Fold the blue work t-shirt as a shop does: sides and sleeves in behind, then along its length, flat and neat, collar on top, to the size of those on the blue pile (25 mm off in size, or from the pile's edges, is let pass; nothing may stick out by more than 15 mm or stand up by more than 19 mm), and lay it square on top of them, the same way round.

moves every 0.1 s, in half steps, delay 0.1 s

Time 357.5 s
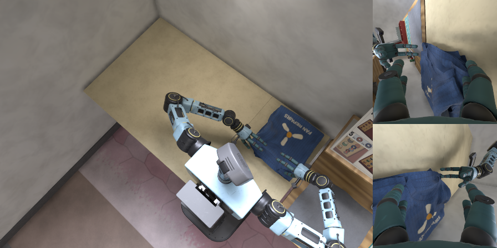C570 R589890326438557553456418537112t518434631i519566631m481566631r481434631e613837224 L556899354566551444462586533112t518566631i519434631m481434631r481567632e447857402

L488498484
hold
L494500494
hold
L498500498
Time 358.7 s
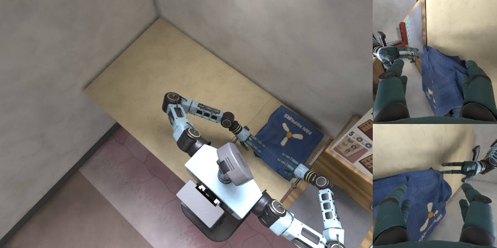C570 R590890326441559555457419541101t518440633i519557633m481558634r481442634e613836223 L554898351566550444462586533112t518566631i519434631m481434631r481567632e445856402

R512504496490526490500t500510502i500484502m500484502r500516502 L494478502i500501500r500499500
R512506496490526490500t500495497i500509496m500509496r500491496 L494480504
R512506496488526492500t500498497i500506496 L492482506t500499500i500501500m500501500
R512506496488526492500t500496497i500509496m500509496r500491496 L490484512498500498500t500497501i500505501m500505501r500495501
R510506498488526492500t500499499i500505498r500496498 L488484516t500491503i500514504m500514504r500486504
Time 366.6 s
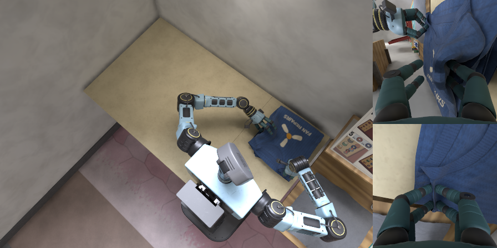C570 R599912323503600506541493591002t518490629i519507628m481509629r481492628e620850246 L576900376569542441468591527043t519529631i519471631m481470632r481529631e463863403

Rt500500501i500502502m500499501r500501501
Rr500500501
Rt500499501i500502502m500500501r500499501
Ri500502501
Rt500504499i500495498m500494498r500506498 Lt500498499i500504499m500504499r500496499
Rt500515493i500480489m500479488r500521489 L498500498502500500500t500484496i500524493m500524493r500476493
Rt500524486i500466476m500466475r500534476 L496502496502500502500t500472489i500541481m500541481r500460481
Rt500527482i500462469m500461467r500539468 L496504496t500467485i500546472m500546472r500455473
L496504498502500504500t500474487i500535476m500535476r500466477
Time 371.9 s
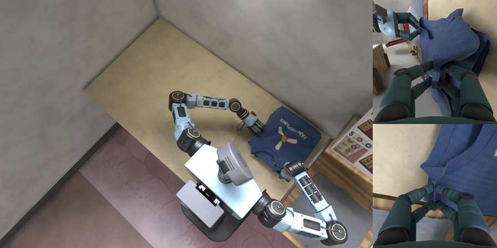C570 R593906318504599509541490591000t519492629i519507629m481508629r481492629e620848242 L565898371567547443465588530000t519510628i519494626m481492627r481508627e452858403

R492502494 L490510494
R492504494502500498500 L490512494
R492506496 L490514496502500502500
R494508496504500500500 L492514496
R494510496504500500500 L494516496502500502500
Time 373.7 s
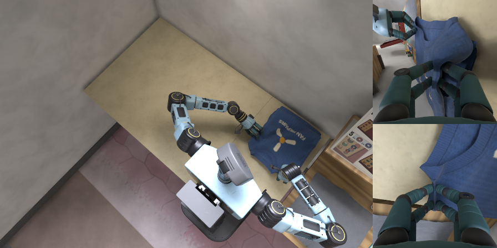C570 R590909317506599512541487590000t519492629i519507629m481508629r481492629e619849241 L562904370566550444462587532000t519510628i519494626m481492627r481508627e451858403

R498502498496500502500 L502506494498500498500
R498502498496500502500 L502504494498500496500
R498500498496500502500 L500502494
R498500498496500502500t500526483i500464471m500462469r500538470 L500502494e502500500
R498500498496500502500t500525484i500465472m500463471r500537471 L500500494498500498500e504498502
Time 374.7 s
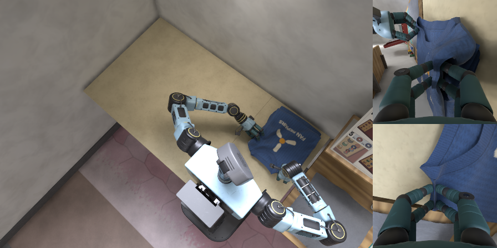C570 R590909316503600506541493591000t519491629i519507629m481508630r481492629e620850243 L563905368568546443465589530000t519510628i519494626m481492627r481508627e452860402

R498498498498500502500t500487502i500516503m500514502r500485502 L502490492t500509503i500488504m500489503r500511503
R498498498498500502500t500491501i500511501m500510501r500490501 L502490492t500513503i500484505m500485504r500515504
R498496498t500493500i500508500m500508500r500492500 L502488492500500498500t499517502i500478504m500480503r500520503
R498496498498500500500t500495500i500505500m500505500r500495500 L502488492t499508501i500488502m500489502r500511502
R498496498498500500500t500494500i500506500m500506500r500494500 L502488492498500498500t500507500i500490500m500491500r500509500
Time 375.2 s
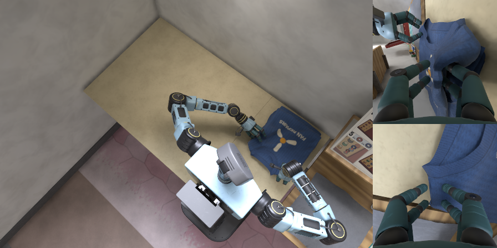C570 R590909316502600505541495591027t519478631i519521631m481521631r481479631e620850244 L564903366568545442466589529025t519522631i519481631m481480631r481520631e452859402

Rt500495500i500506500m500506500r500494500 L500490492t500505500m500494500r500506500
Rt500495500i500506500m500506500r500494500 L500490492t500506500i500494500m500494500r500506500
R500496498500498500500t500495500i500505500m500506500r500494500 L498492490t500505500i500495500m500495500r500505500
R502492500500496500500t500496500i500505500m500505500r500495500 L498494490t500504500i500495500m500495500r500505500
R504486502500492500500t500495500i500505500m500506500r500494500 L496494490t500505500i500495500m500495500r500505500
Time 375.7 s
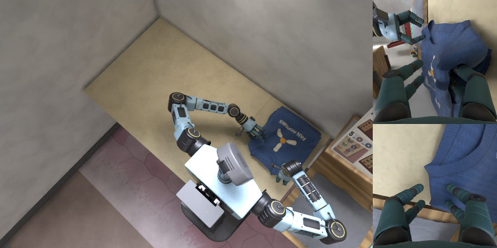C570 R590909316502600504541496591043t519471631i519529631m481529631r481471631e620850244 L564901365568544442466590528045t518531631i519470631m481470631r481530631e452859403

R508482502502488500500r500496500 L492496488m500496500
R510478504504484498500t500495500i500505500m500505500r500495500 L490496484t500504500i500495500m500495500r500505500
R514476504506480498500 L488496482r500503500
R514474504506476498500t500495500i500505500m500505500r500495500 L486496480t500504500i500496500m500496500r500504500
R516476504506474498500t500497500 L484496480
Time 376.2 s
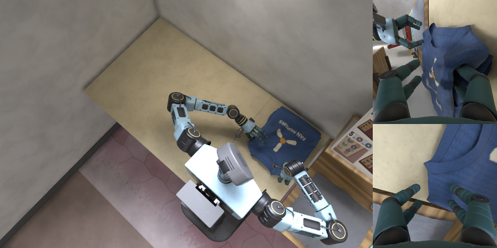C570 R592905317502600505533494594055t519464631i519535631m481535631r481465631e620848243 L563900363568544442466590528057t518537631i519464631m481464631r481536631e451859402

R516476504506474498500t500496500i500505500m500504500r500496500 L484498478t500504500i500496500m500496500r500504500
R516476502506474498500m500503500r500497500 L484498478t500503500i500497500
R516478502508472498500t500496500i500504500m500504500r500496500 L482498476t500504500i500496500m500496500r500504500
R518480500510470498500i500503500 L482496478
R518482500514466498500t500496500i500504500m500504500r500496500 L482496476t500505500i500496500m500496500r500504500
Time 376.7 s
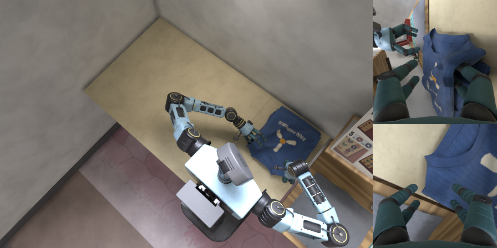C570 R595901318502599510516490598065t519459631i519540631m481540631r481460631e620845240 L560900359568544442466590528066t518541631i519459631m481459631r481540631e449858402

R520482498518464500500 L484496478t500503500
R522484498520460500500t500497500i500504500m500504500r500496500 L484496480t500505500i500496500m500496500r500504500
R522484496522458502500 L486496482
R524484496524456502500t500497500i500504500m500504500r500496500 L486494484t500505500i500496500m500496500r500504500
R524486494524456504500 L484494488
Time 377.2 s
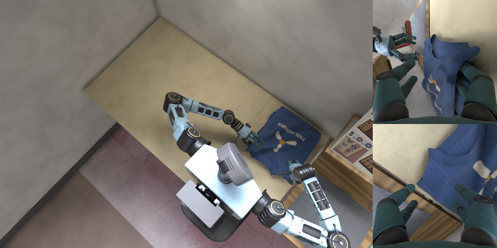C570 R599898318498598521491479597074t519455631i519545631m481545631r481455631e617840232 L557899355568544442466590528076t518547631i519455631m481455631r481545631e446857402

R524486492526456506500t500497500i500503500m500503500r500497500 L480492494502500500500t501505500i500495500m500495500r500505500
R522486490526458508500 L474492498502500502500t501504500
R522486490526460510500t500497500i500503500m500503500r500497500 L470492504t500504500i500495500m500495500r500505500
R520486490524464510500 L468492506502502504500t500501500
R520486490524466510500t500497500i500503500m500503500r500497500 L468492510504500504500t500502500i500496500m500496500r500504500
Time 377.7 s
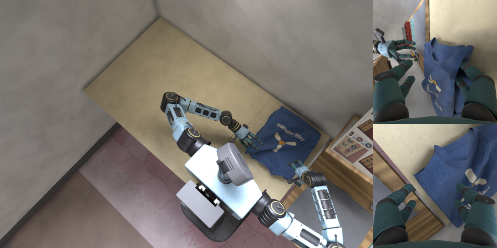C570 R603895317485593535466462586081t519452631i519548631m481548631r481452631e612833222 L553898354568545442466589529087t519553631i519450631m481450631r481550631e443854401

R520486490524466512500 L470490512504500504500t500501500i500497500r500503500
R520486488524466514500t500497500i500503500m500503500r500497500 L472490514504500504500t500503500i500496500m500496500r500504500
R518486488524468516500t500498500 L476488514504500506500
R520486488524468518500t500498500i500503500m500503500r500497500 L478484514506500506500t500503500i500496500m500495500r500504500
R520488488524470518500 L482480514506500506500
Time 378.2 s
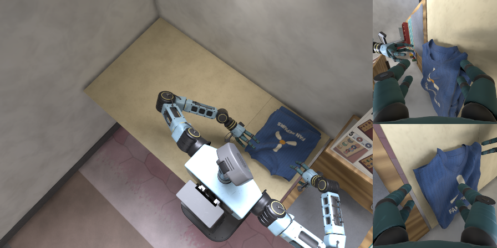C570 R607892315468584544452446569088t519448631i519552631m481552631r481448631e609829218 L547896357567548443463587531095t519556631i519445631m481445631r481555631e438849401

R520488488524470520500t500498500i500502500m500502500r500498500 L484476514506500508500t500503500i500496500m500496500r500504500
R518490486524472522500 L486472514506502508500i500497500
R516490488522474522500 L488470514508500508500t500502500
R512492490518482516500r500499500 L490478510506500506500
L494486506
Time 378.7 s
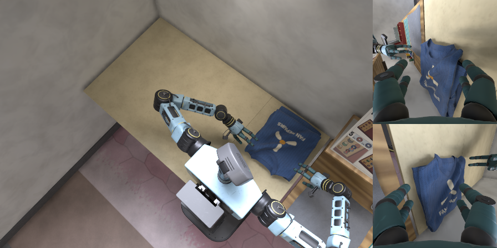C570 R610890313448571548449430549093t519446631i519554631m481554631r481446631e610830218 L545892360564554446459584535103t519560631i519440631m481440631r481560631e435845400

hold
hold
R498498500
hold
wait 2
R502510500502500502500t500503501i500496501m500496501r500505501 L502502510t500497501i500505501m500504501r500495501
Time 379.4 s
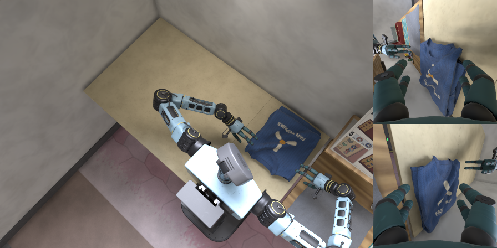C570 R611889312443567549449425543093t519446631i519554631m481554631r481446631e610831219 L544890361563556447457583536104t519560631i519440631m481440631r481560631e435844400

R506520502504500504500t500511501i500484501m500484501r500517501 L506506524t500489502i500516503m500516503r500483503
R510528504506500508500t500504501i500493501m500493501r500508501 L508508534t500495501i500507502m500507502r500492502
R512532506506500508500t500515500i500477500m500477500r500523500 L510510538t500485502i500523502m500523502r500477502
R514532508506500508500t500502499i500497499m500497499r500503499 L510510538t500499499i500501499m500501499r500499499
R514530510506500506500t500496499i500505499m500505499r500495499 L510510538500500502500t500488500i500518499m500517499r500483499
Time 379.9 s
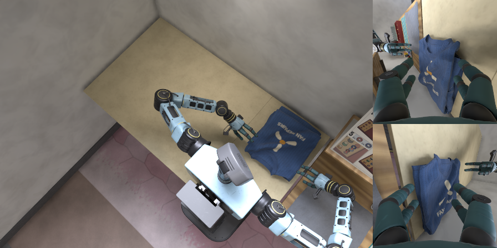C570 R613893313441563550453422541067t519457632i519539633m481539633r481461633e611833221 L546892366563556447457583536078t519549633i519455634m481455634r481544634e436844401

R516528512506500506500t500493499r500488499 L510510538t500503498i500496498m500495498r500504498
R516526512506500506500t500497499i500508499m500508499r500492499 L510510538t500505499i500491498m500491498r500509498
R516524512i500503499m500503499 L510510538502500500500t500507499i500487498m500488498r500513498e516502508
R516522514504500504500t500503499i500499499m500499499r500501499 L510510538502500500500t500502499i500493498m500494498r500508498
R518520514t500507500i500489500m500489500r500512500 L512510538
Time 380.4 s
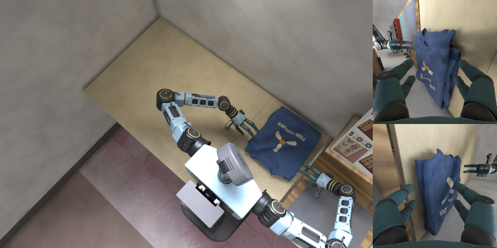C570 R617899315438558553456419538079t519453631i519547631m481547631r481453631e614838225 L548894373563557446457582536085t519552632i519450632m481450632r481549632e438846402

R518518516504500502500t500503500i500498500m500498500r500502500 L512512536t500498499i500501499m500502499r500499499
R522518518502500502500 L514510534502500502500t500492501i500512501m500512501r500487501
R522516522502500502500t500500501i500502500m500502500r500498500e514516532 L514510534t500497500i500502500m500502500r500497500
R524516524r500499500 L514510534t500492500i500512500m500511500r500488500
R526514524502502502500t500501500m500499500r500501500 L514510534t500500499i500500499m500500499r500501500
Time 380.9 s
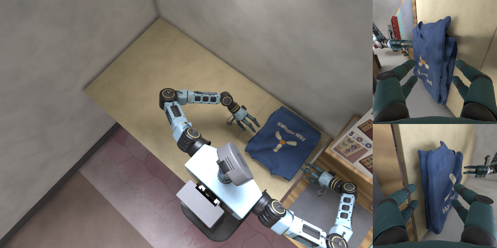C570 R621903319437556553458417536071t519456631i519543631m481543631r481457631e616842230 L551896380562558447456582537074t519546631i519455632m481455632r481544631e442848403

R528514526t500506500i500491500m500491500r500509500 L514510532t500501500i500498500m500498500r500503500
R528512526t500502500i500497500m500498500r500502500 L516510530t500502500i500496500m500496500r500504500
R528510528502500500500t500510500i500484499m500484499r500516499 L518510530502500502500
R526510528t500501500i500499500m500499500r500501500 L518510530t500499500i500502500m500501500r500499500
R526510528t500499500i500502500m500502500r500498500 L520510528t500494500i500509500m500509500r500491500
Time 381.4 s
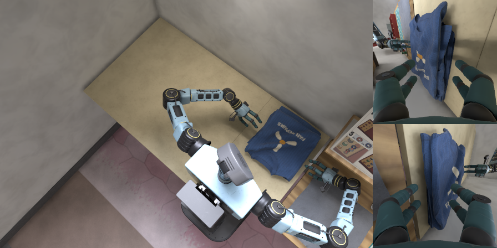C570 R627905324436555554459416535056t519463632i519535631m481535631r481465631e619846237 L554898387561558447456581538074t519546631i519455631m481455631r481545631e446850404

R524508528t500497500i500506500m500506500r500494500 L520510528t500497500i500502500m500502500r500498500
R524508528 L520510526502498500500t500491499i500512499m500512499r500488499
R520506528 L518510524t500501500i500497500m500498500r500502500
R514504520 L514508518
L508504510502500500500m500494500
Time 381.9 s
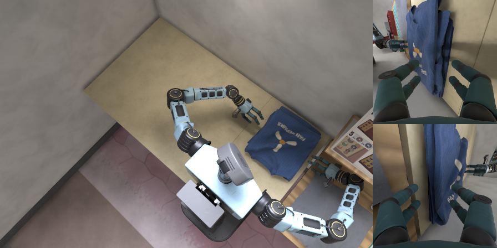C570 R632907330436554554458416535062t519461631i519539631m481539631r481461631e620849245 L559901392561559448455581538062t519540631i519462631m481462631r481538631e451852405

hold
hold
hold
R508502508t500501500i500498500m500498500r500502500 L504502508500500502500t500499500i500501500m500502500r500499500
R514504516i500499500m500499500r500501500 L510506516m500501500
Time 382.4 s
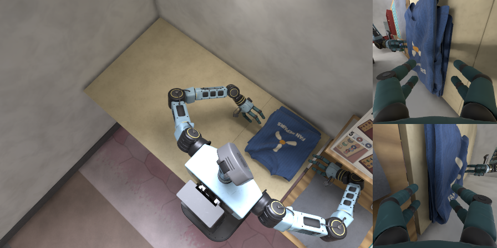C570 R632907331436555554458416535062t519461631i519539631m481539631r481461631e620850247 L559901393561559448455580539069t519543631i519457631m481457631r481542631e452853405

R520506524t500505499i500491499m500491499r500509499 L516510522502500502500t500493500i500510500m500510500r500491500
R522506528498500498500t500500499i500499500m500499500r500501500 L520510524t500498500i500502500m500502500r500498500
R522506528t500507499i500490499m500489499r500511499 L520510526t500491499i500513499m500513499r500487499
R522504528t500500501i500502500m500502500r500498500 L520510526502500502500t500501500i500499500m500499500r500501500
R522504528498502498500t500500501m500502500 L520510526t500501500m500498500
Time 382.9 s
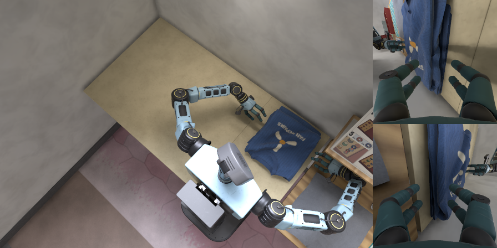C570 R637909336436555554458417536052t519465631i519533631m481533631r481468631e621852253 L563903398560561448454580539055t519536631i519465631m481465631r481535631e456855406

R522504530498502496500t500498500i500503500m500504500r500496500 L520510526t500502500i500496500m500496500r500504500
R522504530 L520510524502500502500
R522504530498500496500 L520510524t500499500
R522502528496500496500t500501500 L520510524504498502500
R522502528496500496500i500498500m500498500r500502500 L520510524t500499500i500502500m500502500r500498500e534500504
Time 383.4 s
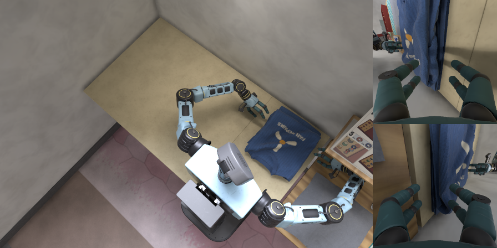C570 R642910341437557553457418537055t519464631i519535631m481536631r481465631e621854263 L567905403559562448453579540059t519538631i519462631m481462631r481538631e463857406

R522502528496500494500i500499500m500499500r500501500 L520510524504498502500t500495499i500507499m500507499r500493499
R522502528 L520510524502500502500t500499500i500501500m500501500r500499500
R524500530496500494500 L520510526502500502500i500501500
R520498528496500494500 L518510524502500502500i500498500m500498500r500502500
R510496520 L512508516i500499500m500499500
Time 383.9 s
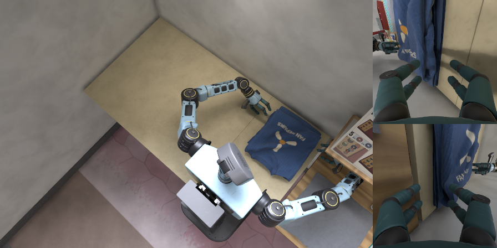C570 R647911347439560552455420539053t519465631i519534631m481535631r481466631e619853277 L572908408559563450452577541055t519536631i519465631m481465631r481535631e469857406

hold
hold
L500498498
hold
hold
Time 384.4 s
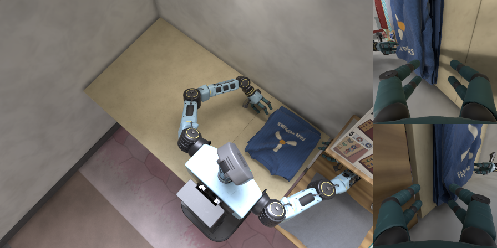C570 R648910349440561551453421540053t519465631i519534631m481535631r481466631e616852288 L573908410558564450451577542056t519536631i519464631m481464631r481536631e472857406

R494500502500502500500 L502502498
R492500506500504500500i500501500r500499500 L506504496498500498500
R488502510500506500500 L510504492
R484500512t500499500m500501500 L512506492498500496500
R482500512500506498500 L514504490498500496500
R482500512500506498500 L514506490498500496500
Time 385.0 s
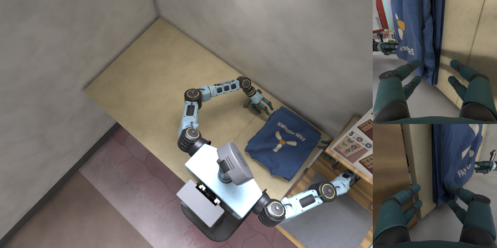C570 R647911351441562552454421541054t519465631i519535631m481535631r481465631e618853284 L574909409559563449452578541056t519536631i519464631m481464631r481536631e473858406

R482500512500506498500 L514504490496500496500
R482500514500506500500 L514504490
R482500512 L514504492
R482500512500504500500i500501500e502496490 L514504490498500498500
R482498512500504500500 L514504490498500496500
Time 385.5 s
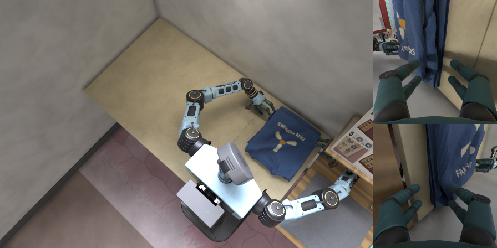C570 R645912354443562554455422543055t519465631i519535631m481535631r481465631e619854277 L578910407560561448454579539056t519536631i519464631m481464631r481536631e476860405

R484498512500506498500 L514502490
R482500512 L514502488
R482500512498504498500 L514500488498500498500
R482500514498504500500 L514500488
R480500516498504500500 L514500488498498498500
